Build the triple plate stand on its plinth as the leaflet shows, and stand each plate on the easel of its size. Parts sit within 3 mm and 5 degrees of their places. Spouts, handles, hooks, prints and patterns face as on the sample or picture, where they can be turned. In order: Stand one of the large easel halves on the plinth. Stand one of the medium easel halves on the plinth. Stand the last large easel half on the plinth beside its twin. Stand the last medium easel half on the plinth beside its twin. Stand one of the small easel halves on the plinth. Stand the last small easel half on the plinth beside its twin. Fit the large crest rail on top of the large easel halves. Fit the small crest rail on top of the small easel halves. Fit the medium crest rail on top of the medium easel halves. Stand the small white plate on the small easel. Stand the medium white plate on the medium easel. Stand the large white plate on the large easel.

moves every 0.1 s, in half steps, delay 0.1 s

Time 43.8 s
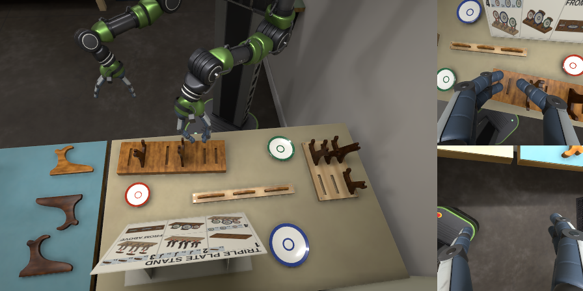C563 R395701414482594472404477482126t500425646i512574647m488574647e451636485 L490668344520588456402514483021t500519645i512481647m488481647e551637432

L664508504490494495500
L664508504489494494500
L664508504489494494500
L665506506490494495500
L663504506492494495500
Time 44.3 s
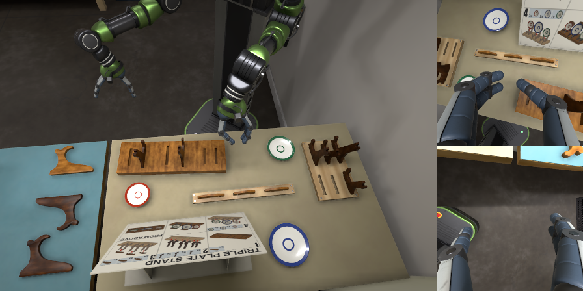C563 R395701414482594472404477482126t500425646i512574647m488574647e451636485 L523669345525584451404516478021t500519645i512481647m488481647e562636451

L663502506492494497500
L663502506492496497500
L663500506492496497500
L665498506
L665494506
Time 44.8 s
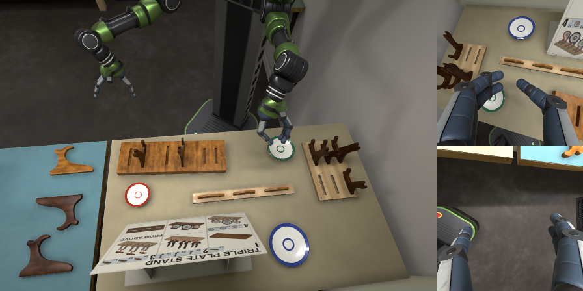C563 R395701414482594472404477482126t500425646i512574647m488574647e451636485 L556670345527581448405516475021t500519645i512481647m488481647e555633464

L666492508497498499500
L666488508
L666484509500500500500
L665480512503502503500
L666472514508504505500
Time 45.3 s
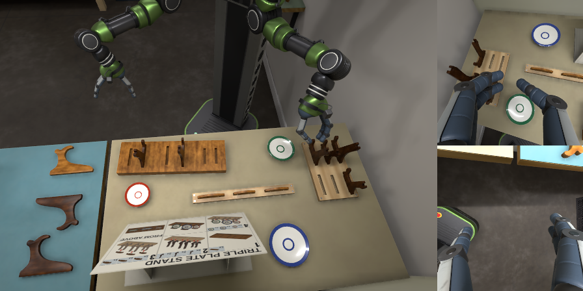C563 R395701414482594472404477482126t500425646i512574647m488574647e451636485 L588668347527580446405515474021t500519645i512481647m488481647e544635455

L664470515511506506500
L665480516515508507500
L661502518516508509500
L641542517516508509500
L615582514514506508500
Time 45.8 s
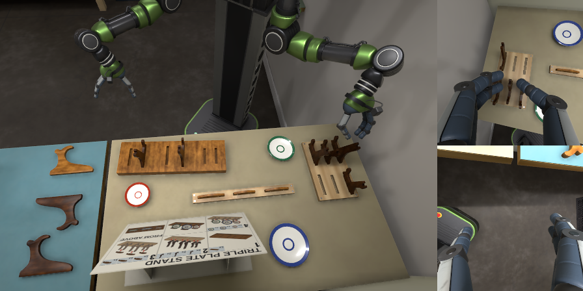C563 R395701414482594472404477482126t500425646i512574647m488574647e451636485 L620665350520585452403512480021t500519645i512481647m488481647e558637434

L574608510
L541616508
L517598506
L504574505
L501542504
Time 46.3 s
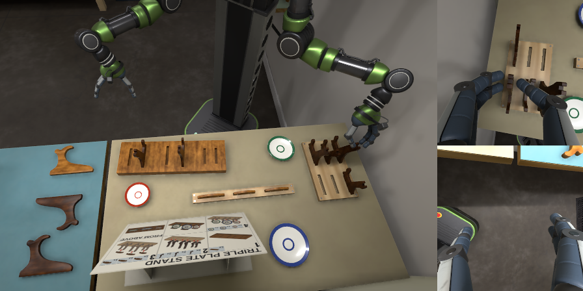C563 R395701414482594472404477482126t500425646i512574647m488574647e451636485 L633685351516588455402510483021t500519645i512481647m488481647e569636427

hold
L501506502
hold
L499500503500502500500
hold
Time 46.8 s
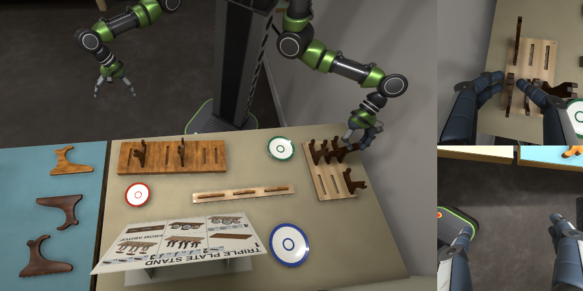C563 R395701414482594472404477482126t500425646i512574647m488574647e451636485 L633689351517588455402510483021t500519645i512481647m488481647e569636427

hold
L499498503500500500500
hold
Lt500497501i500505500m500504500
L499496503t500496501i500506500m500505500
Lt500495500i500506500m500505500
L500496504t500494500i500506500m500505500
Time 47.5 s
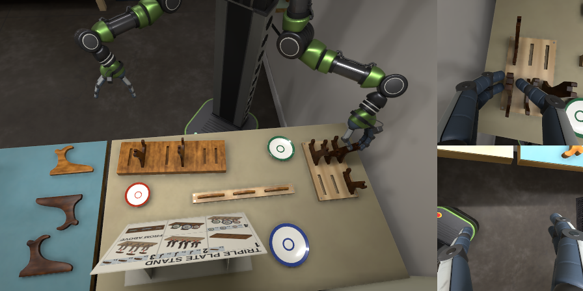C563 R395701414482594472404477482126t500425646i512574647m488574647e451636485 L633689351517588455402510484016t500517646i512484647m488484647e569636427

Lt500494500i500506500m500505500
Lt500494500i500506500m500505500
Lt500499500i500501500m500503500
Lt500488494i500510495m500509496
Lt500476486i500519490m500518491
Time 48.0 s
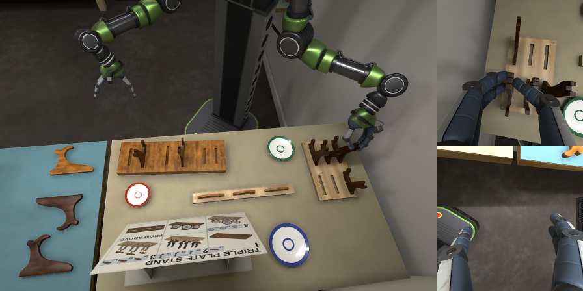C563 R395701414482594472404477482126t500425646i512574647m488574647e451636485 L633689351517588455402510484007t500512647i512489648m488488647e569636427

Lt500469479i500526485m500524486
L501494502t500470481i500525486m500524487
L501478502i500526486
L499458498t500472482
L501426487500494500500
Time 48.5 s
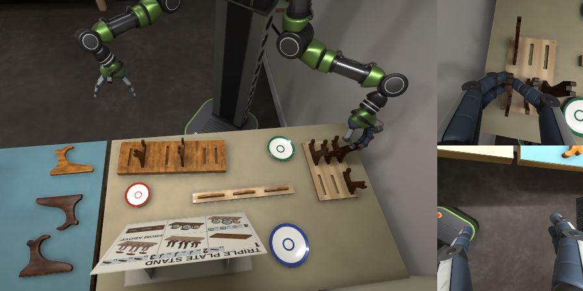C563 R395701414482594472404477482126t500425646i512574647m488574647e451636485 L633688351517588455402510484003t500509644i512490647m488489646e569636427

L500398472500488500500
L496372456500482500500
L488360447499480503500
L468358444499482503500
L445364446497486503500
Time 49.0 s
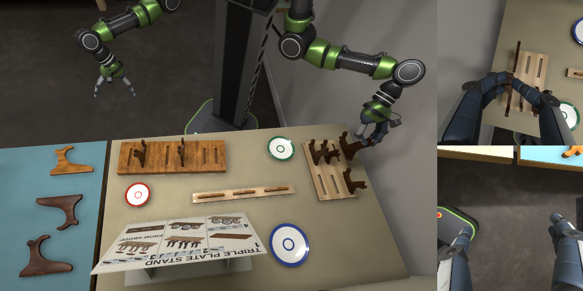C563 R395701414482594472404477482126t500425646i512574647m488574647e451636485 L633669345520588457404510476003t500510644i512490647m488489646e571635425

L408392456495494504500
L377422470492500507500
L354448481490508508500
L343462487491512510500
L341470488491514510500
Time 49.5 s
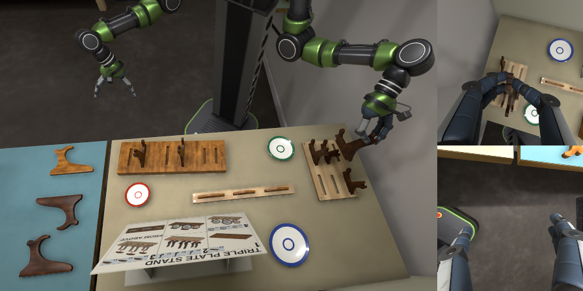C563 R395701414482594472404477482126t500425646i512574647m488574647e451636485 L615649336519587455405506471003t500510644i512490647m488489646e568635423

L341474488491514510500
L341474488491514510500
L341474488490514508500
L339474488490514508500
L339474488492512507500
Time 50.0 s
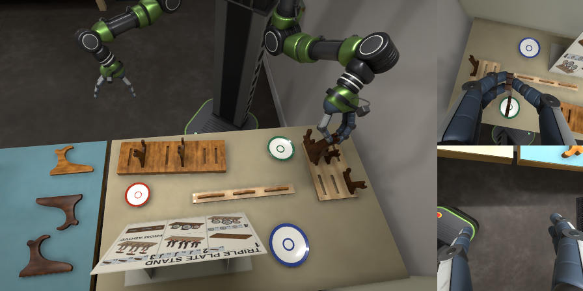C563 R395701414482594472404477482126t500425646i512574647m488574647e451636485 L583643333510585449402500480003t500510644i512490647m488489646e558637431

L341472486492510507500t500472483m500525486
L342470483494508507500
L344466478495504504500
L344462474498500501500
L343460470499496498500
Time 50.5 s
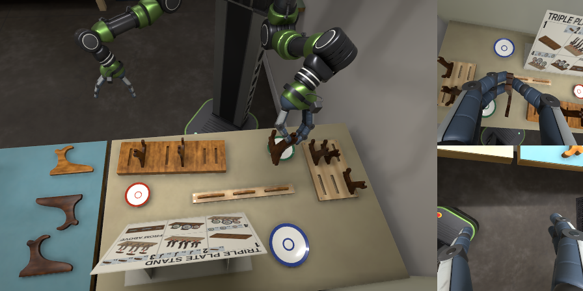C563 R395701414482594472404477482126t500425646i512574647m488574647e451636485 L551638329504583445401495486003t500510644i512490647m488490646e555637435

L344456467499494498500
L344456467499492496500
L344456467500492496500
L345456469500490496500
L343456470500490496500
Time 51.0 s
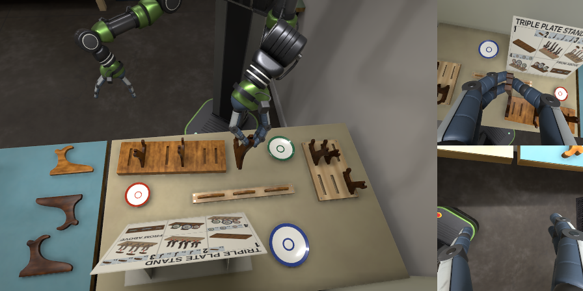C563 R395701414482594472404477482126t500425646i512574647m488574647e451636485 L520630322509583445402498481003t500510644i512490647m488490646e551636422

L345456469500490496500
L344454467500492496500
L344454467500492496500
L346460471500492496500
L352484483502494495500
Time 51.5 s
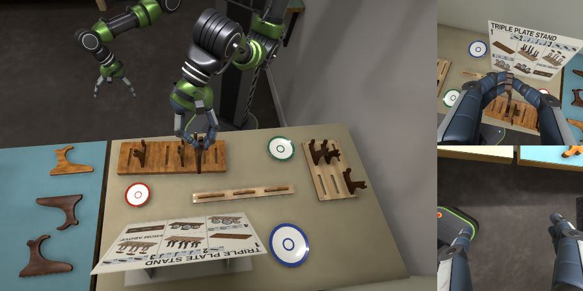C563 R395701414482594472404477482126t500425646i512574647m488574647e451636485 L488621315516583447403503475003t500510644i512490647m488490646e534629405

L364516503
L391562529505502496500
L421600551506508498500
L448626565506510498500t500473484
L466638573506512498500
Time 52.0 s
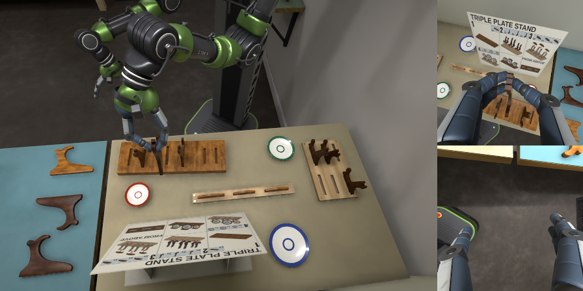C563 R395701414482594472404477482126t500425646i512574647m488574647e451636485 L462626316520584449404507473003t500510644i512490647m488490646e520623401

L476642573506512498500
L482644575506514500500
L484644575506514500500
L486642576506514500500
L489636573506512500500
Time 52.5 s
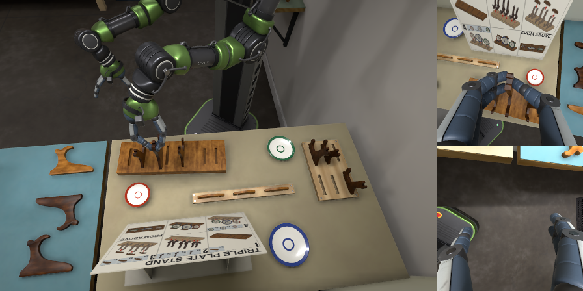C563 R395701414482594472404477482126t500425646i512574647m488574647e451636485 L456655330517586451402509482003t500510644i512490647m488490646e528630414

L493624567504512500500
L498600550
L499574532502506499500
L501542515
hold
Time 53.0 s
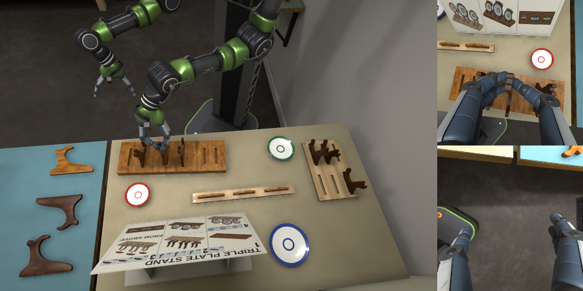C563 R395701414482594472404477482126t500425646i512574647m488574647e451636485 L454678342514587453401510489003t500510644i512490647m488490646e534633421

L501506502
hold
hold
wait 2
L503500503
L502502506
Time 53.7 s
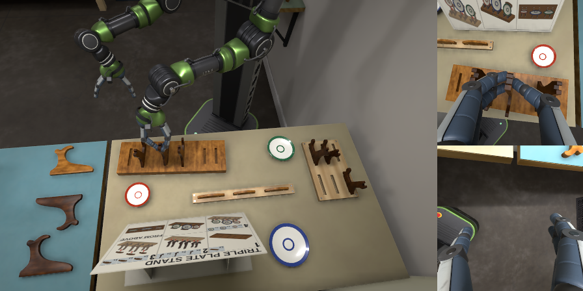C563 R395701414482594472404477482126t500425646i512574647m488574647e451636485 L454681342514587453401511490003t500510644i512490647m488490646e534633421

L502504506
Lt500473485i500527485m500526486
L503504503
L503504501
L503506501
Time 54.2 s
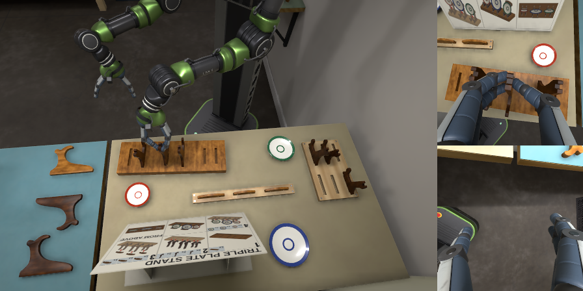C563 R395701414482594472404477482126t500425646i512574647m488574647e451636485 L454682343514587453401511490003t500510645i512490647m488490646e534634421

L503506501
L501506504
L501506504
L501504504
hold
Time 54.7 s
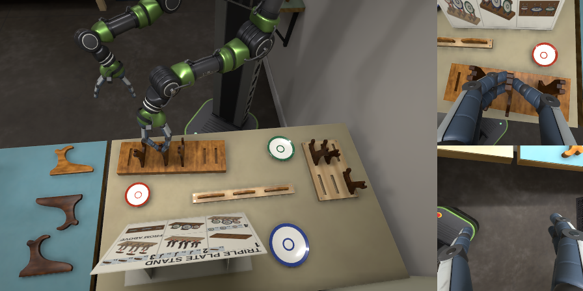C563 R395701414482594472404477482126t500425646i512574647m488574647e451636485 L454684343514587453401511490003t500510645i512490647m488490646e534634422

hold
L501508504504498500500
L502514506506496500500
L504524505
L507534506
L508544505
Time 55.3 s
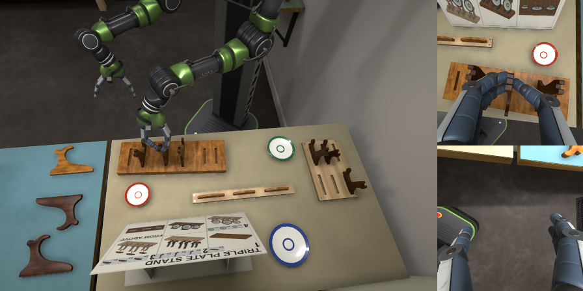C563 R395701414482594472404477482126t500425646i512574647m488574647e451636485 L453684343515588454401510488003t500510645i512490646m488490646e533633421

L509548507t500471481i500525487m500524487
L510546509
L507530506
L508516505
L508508503
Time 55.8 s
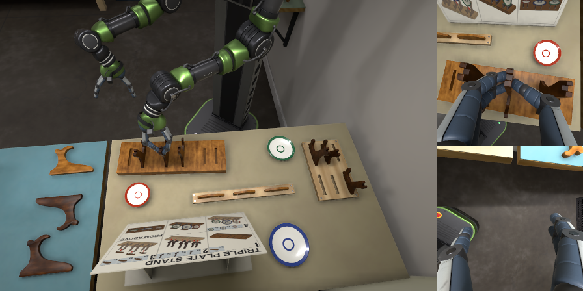C563 R395701414482594472404477482126t500425646i512574647m488574647e451636485 L453688343515588454401510488002t500509643i512489647m488489646e533633421

L507506502
hold
hold
hold
L505514513
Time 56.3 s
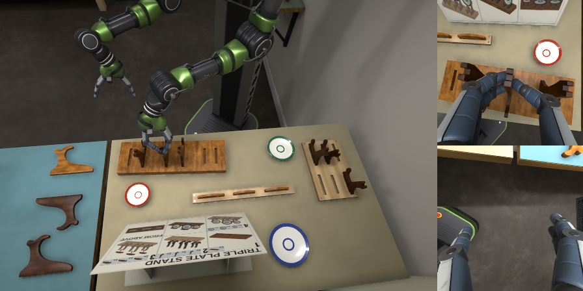C563 R395701414482594472404477482126t500425646i512574647m488574647e451636485 L454688343515588455401511488002t500509644i512489647m488489646e533633421

L503522520
L504532522
L508542521504500499500
L509546518
hold
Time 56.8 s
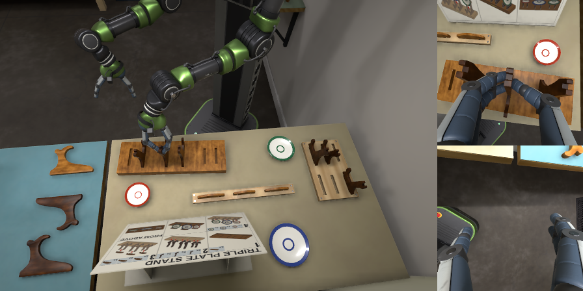C563 R395701414482594472404477482126t500425646i512574647m488574647e451636485 L453689344514587454401510488002t500508643i512489647m488488646e533633421

L509528512
L509516507t500474485
L509514507
hold
hold
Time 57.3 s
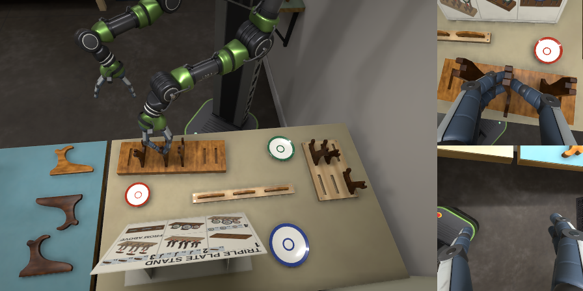C563 R395701414482594472404477482126t500425646i512574647m488574647e451636485 L453690344515588455401511488002t500507642i512488647m488488646e533633421

hold
L506506504t500486493i500514494m500514494
L503500501t500499500i500501500m500501500
L503498501t500501500i500499500m500499500
Lt500503500i500498500m500498500
Lt500503499i500497499m500497499
